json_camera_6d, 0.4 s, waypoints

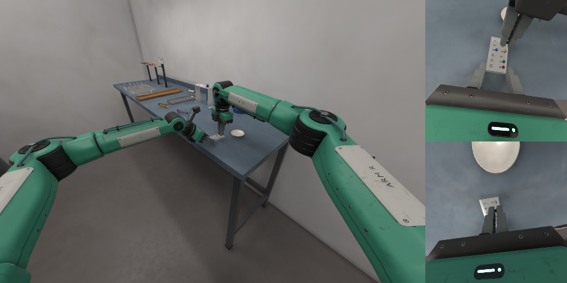R 41 -45 715, -2 82 58, 54 49 -68, 4. L -16 -14 709, 64 29 71, 55 47 -69, 39. Camera 1265, 0 -83 -56
{"right": {"position": [0.041, -0.045, 0.715], "rotation": [0.840, -0.301, 0.451, 0.542, 0.491, -0.682], "gripper": 0.004}, "left": {"position": [-0.016, -0.014, 0.709], "rotation": [0.537, -0.832, -0.140, 0.549, 0.471, -0.691], "gripper": 0.039}}

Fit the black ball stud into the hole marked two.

{"right": {"position": [0.042, -0.042, 0.718], "rotation": [0.841, -0.301, 0.451, 0.541, 0.493, -0.681], "gripper": 0.000}, "left": {"position": [-0.016, -0.014, 0.709], "rotation": [0.537, -0.831, -0.141, 0.548, 0.471, -0.691], "gripper": 0.031}}
